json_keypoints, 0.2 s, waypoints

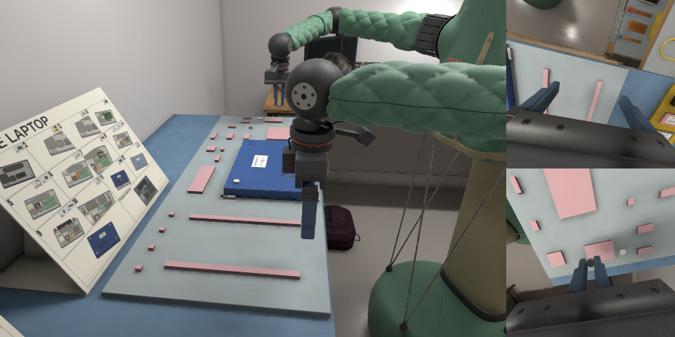R 590 -400 93, 0 0 -100, 96 -29 0, 14. L 743 418 134, 0 0 -100, 30 95 0, 110. Base. Camera 921 911 467, -15 -89 -44, -98 18 -1
{"right": {"points": [590.3, -399.8, 213.2, 574.0, -394.9, 93.3, 606.2, -404.8, 93.2]}, "left": {"points": [743.2, 418.0, 253.5, 762.5, 479.7, 133.3, 723.3, 355.7, 133.7]}, "base": [0.0, 0.0, 0.000]}

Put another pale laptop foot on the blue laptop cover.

{"right": {"points": [619.0, -355.2, 213.4, 609.6, -352.2, 93.4, 628.7, -358.1, 93.4]}, "left": {"points": [743.5, 418.4, 253.1, 762.9, 479.8, 132.8, 723.7, 355.9, 133.4]}}
